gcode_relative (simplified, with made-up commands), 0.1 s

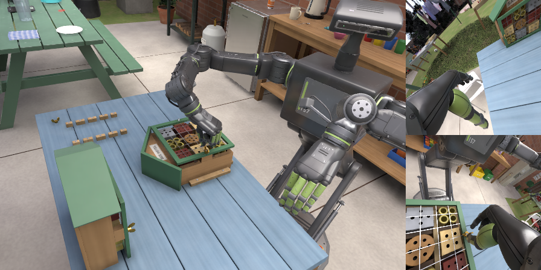R 436 -196 152, 1 1 -100, -58 82 0, 6, tips 15 32 125, 15 61 125, 7 44 74, -10 40 66, -22 39 59. L 501 162 267, 0 0 -100, -100 0 0, 96, tips 15 12 123, 21 -106 124, 4 -106 125, -13 -107 122, -28 -104 102. Base. Camera 1025 323 771, -59 -55 -60, -72 69 8

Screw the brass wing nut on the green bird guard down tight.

T1 G91 G1 X0.9 Y-1.1 Z-2.0 A0.0 B0.0 C0.0 S6.1
